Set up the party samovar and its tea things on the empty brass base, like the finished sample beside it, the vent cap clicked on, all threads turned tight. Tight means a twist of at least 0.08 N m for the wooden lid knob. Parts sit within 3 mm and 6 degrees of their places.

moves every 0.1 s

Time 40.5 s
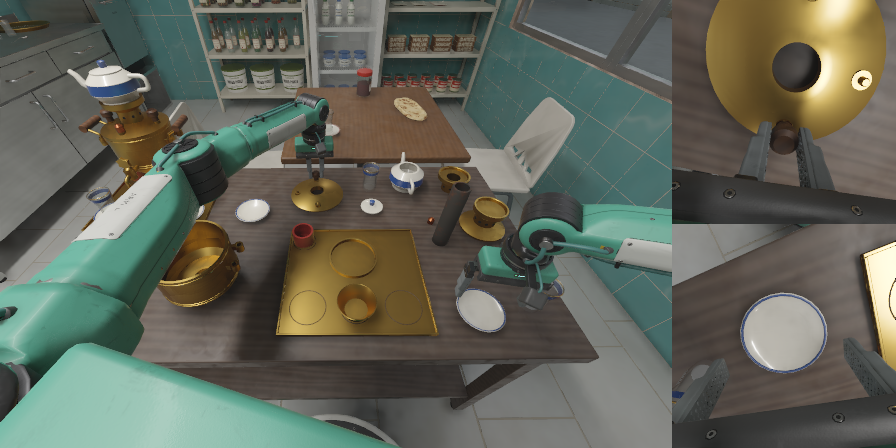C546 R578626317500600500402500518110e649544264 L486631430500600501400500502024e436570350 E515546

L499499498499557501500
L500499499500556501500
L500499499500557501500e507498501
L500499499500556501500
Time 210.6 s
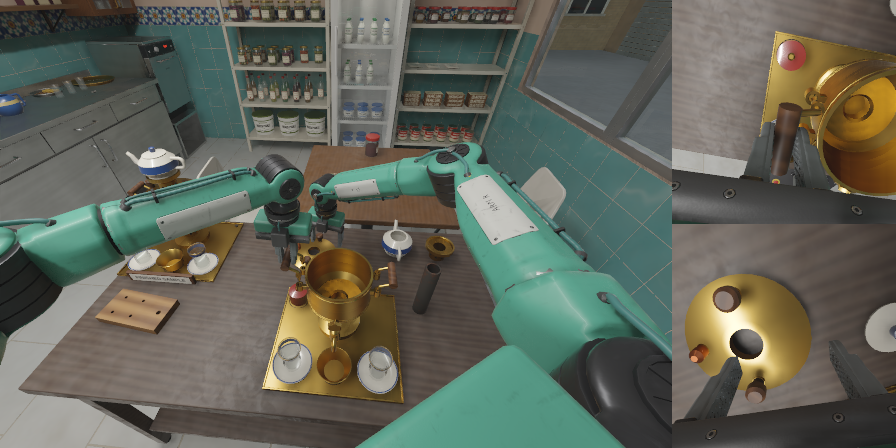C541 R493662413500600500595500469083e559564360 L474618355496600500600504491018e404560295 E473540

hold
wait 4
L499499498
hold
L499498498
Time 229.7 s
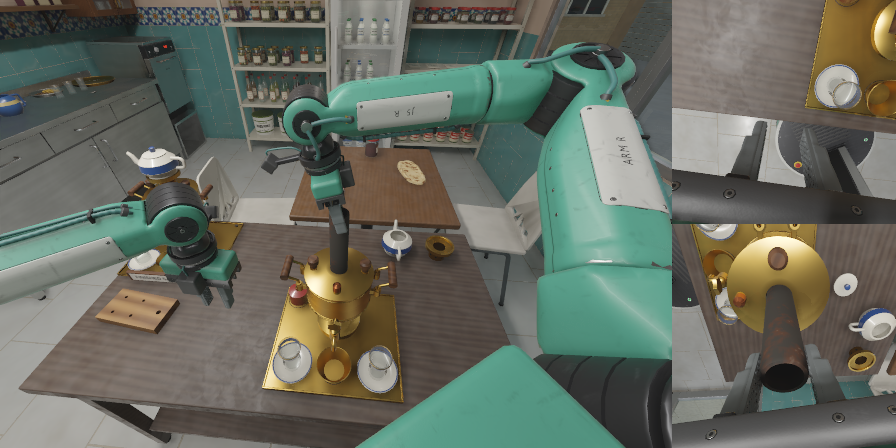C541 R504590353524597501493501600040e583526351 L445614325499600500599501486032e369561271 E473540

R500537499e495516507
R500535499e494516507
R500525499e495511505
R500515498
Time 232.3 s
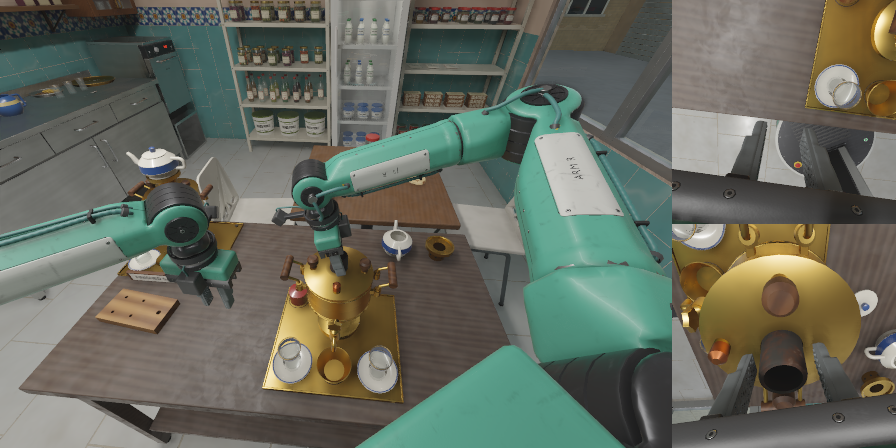C541 R503619353524597501493501600058e579539355 L445614325499600500599501486032e369561271 E473540

hold
hold
R500494498501500500500
R500488498
R500475498
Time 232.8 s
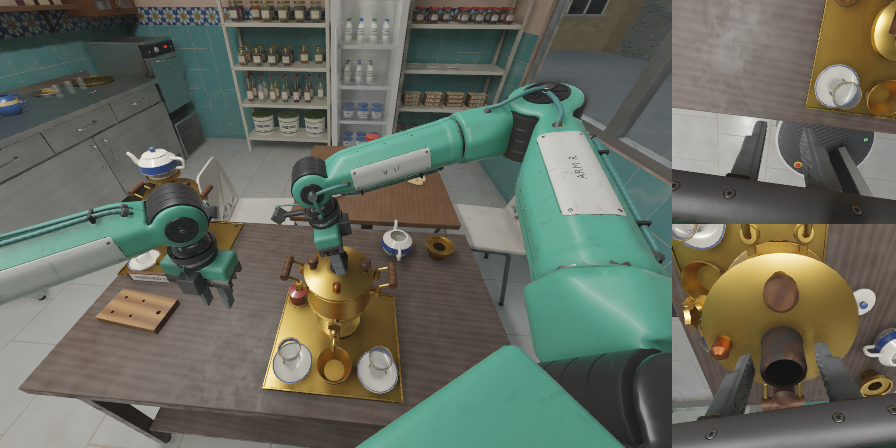C541 R504616353525597501493500600058e580538355 L445614325499600500599501486032e369561271 E473540

R501463499500501500503
R509461504500504501500
R518468511500507502506
R530488520500511502500e532501489
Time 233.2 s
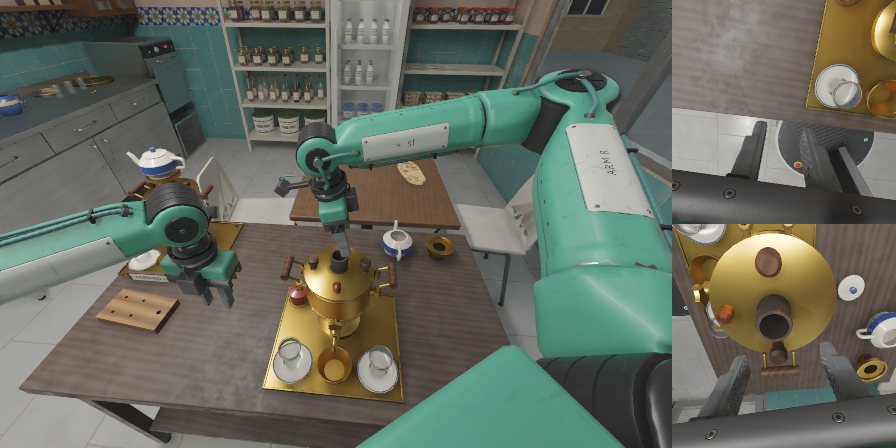C541 R507601356523597500499500600067e587533352 L445614325500600500599500486032e369561271 E473540

R539509527500515503505e538510487
R543522531501517504500
R544526531501518503506
R544527530501518503500
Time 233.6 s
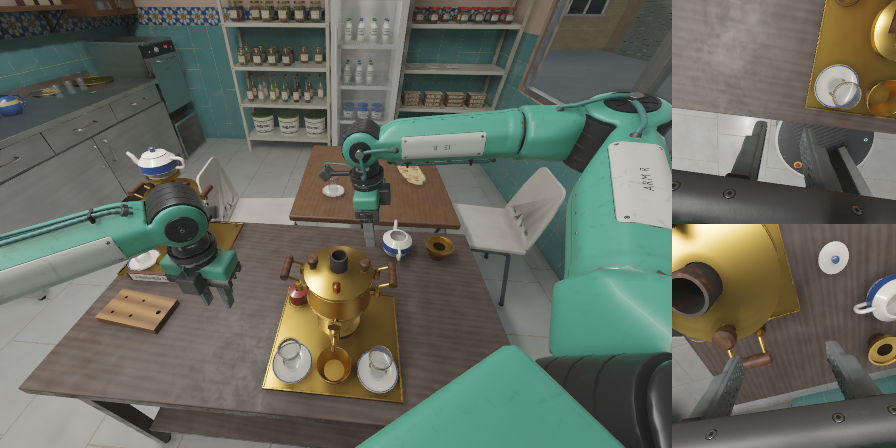C541 R525609369517598495524500597078e604540345 L445614325499600500599501486032e368561271 E473540

R544527530501517503506
R544527531502518503500e526517485
R543527531502518503506e522515486
R543526531503517503500e517513488
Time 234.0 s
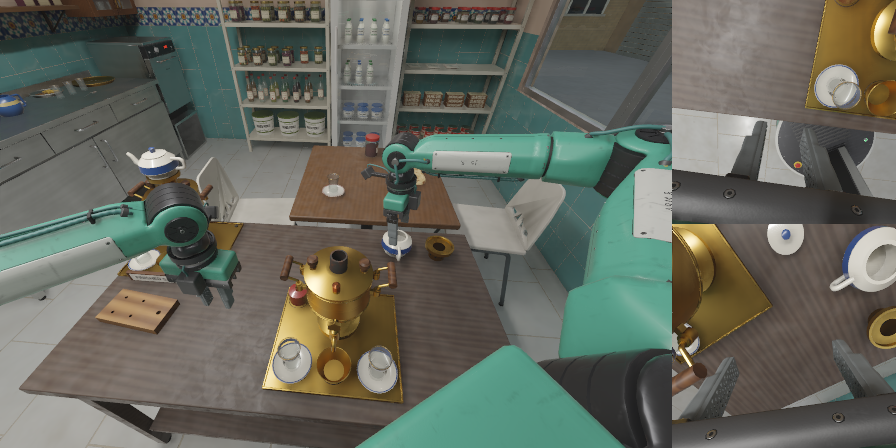C541 R545622383511599493549501587090e616549338 L445614325499600500599501486032e368561271 E473540

R544528531503517503506e515513489
R543526531503518503500e511512492
R544526531503518502505e507508494
R543526531503517502500
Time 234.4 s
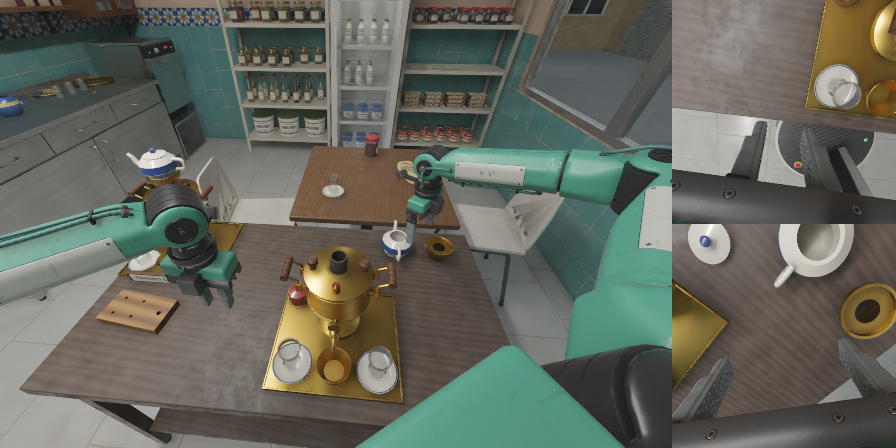C541 R565635397505600494571500571101e622553333 L444614325499600500599501486032e368561271 E473540

R542526532503517502509
R543527532504518502500
R542526531504517502500
R534527525503514502500
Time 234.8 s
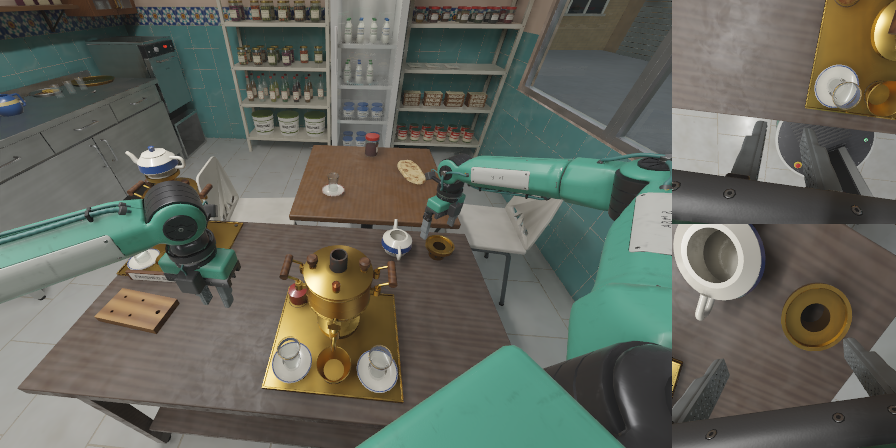C541 R584646411501600498587501549110e622557334 L444613325499600500599501486032e368560271 E473540

R522528517503509501500
R511524509502505500500
R503516503
R500508500
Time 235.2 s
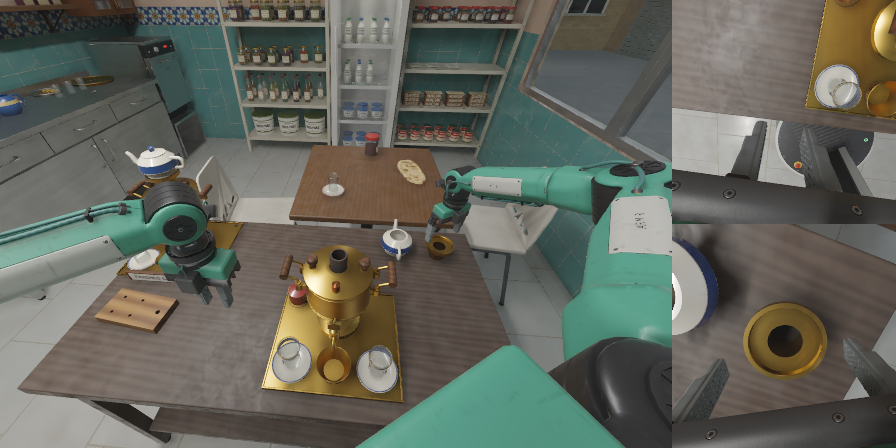C541 R591657416500600500591500541110e619561337 L444613325499600500599501486032e368560271 E473540

hold
hold
hold
hold
R500504498e495499504
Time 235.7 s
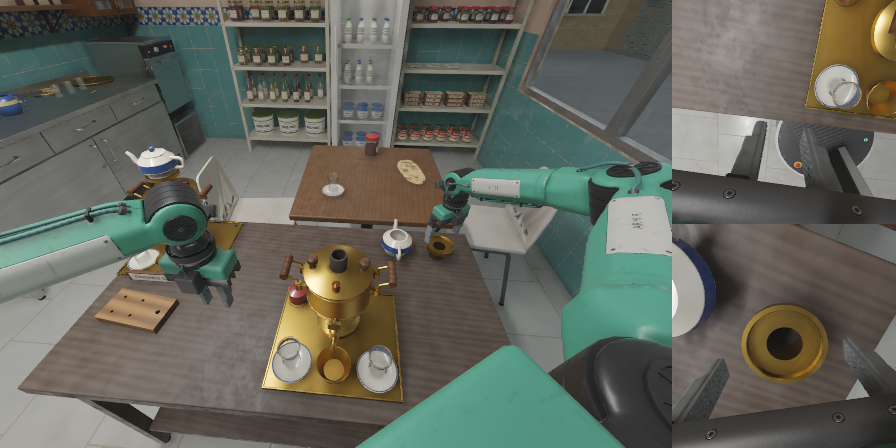C541 R591658416500600500591500541110e618561337 L444613325499600500599501486032e368560271 E473540

R500512497
R500520497
R500524497
R500520498
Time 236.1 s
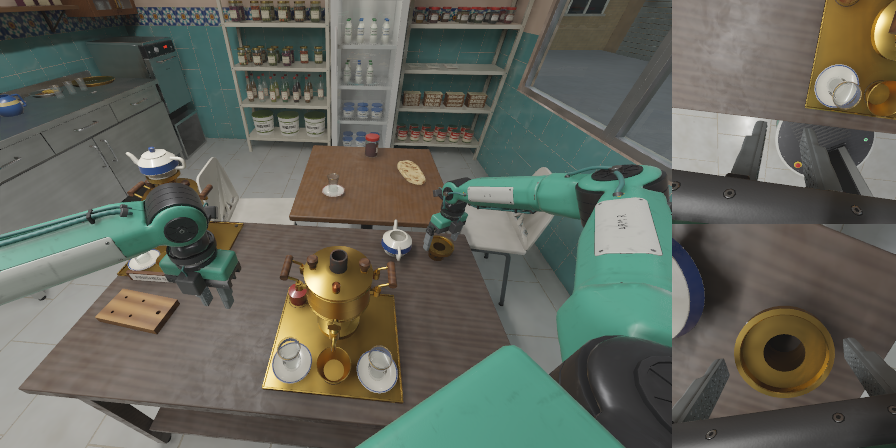C541 R591667416500600500591500541110e616564339 L444614325499600500599501486032e368561271 E473540

R500513498
R500505499
hold
hold
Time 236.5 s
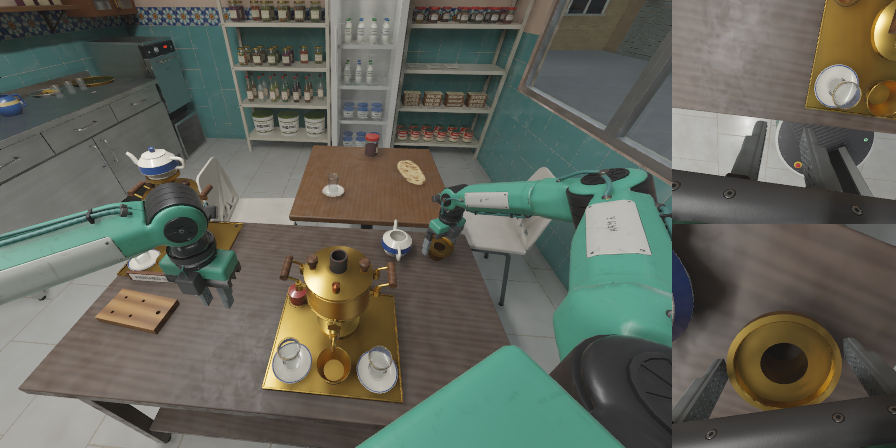C541 R591671416500600500591500541110e615566340 L444614325499600500599501486032e368561271 E473540

R499499498500500499471
hold
R500498499
R500498499
hold
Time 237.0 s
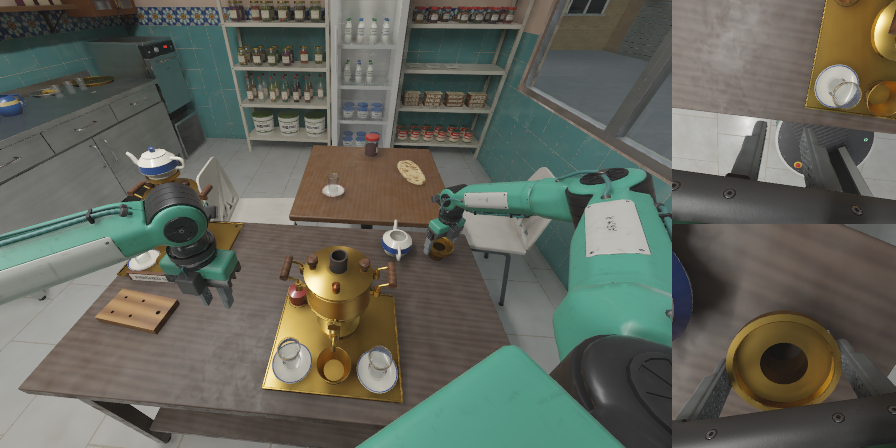C541 R591671415500600500591500541095e614566340 L444614325499600500599501486032e368561271 E473540

hold
R499491499
R499482498
R497469496500499500500
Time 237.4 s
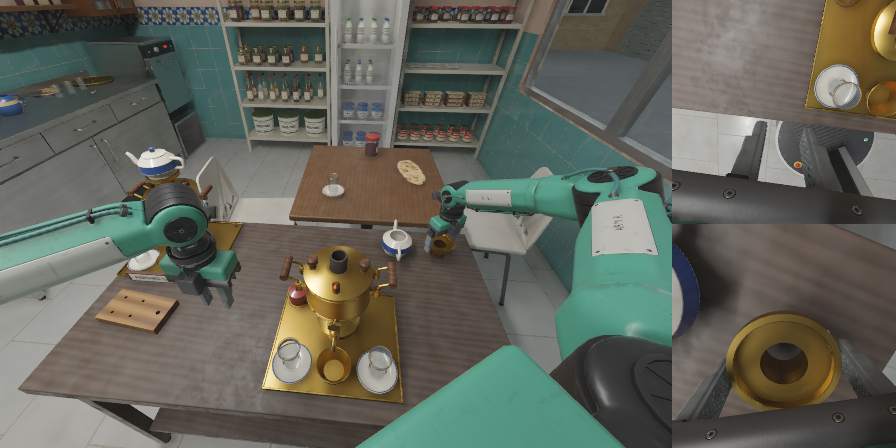C541 R591667415501600500591500541095e616564339 L444614325499600500599501486032e368561271 E473540

R493457493501497500500
R482451486500493500500
R471451478500489500500
R463456472500486500500e510488490
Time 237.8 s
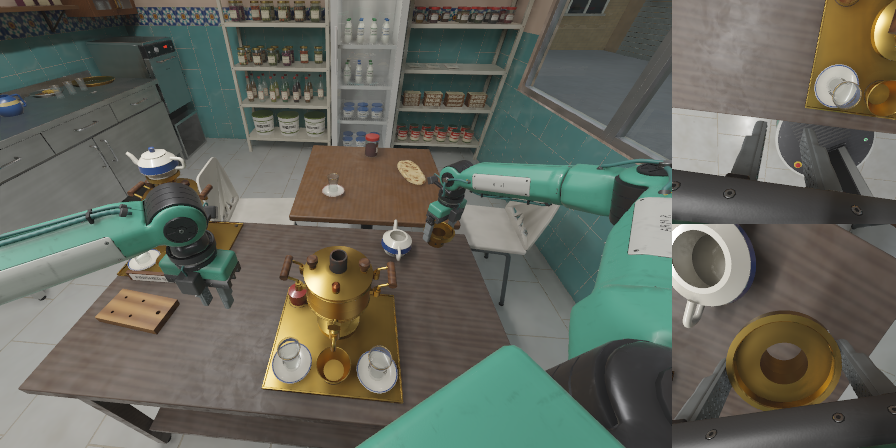C541 R582647409501600501585499552095e623559333 L444614325499600500599501486032e368561271 E473540

R457461469500484500500e506488493
R455464467499482500500
R455465466499482500500
R454465466499482500500
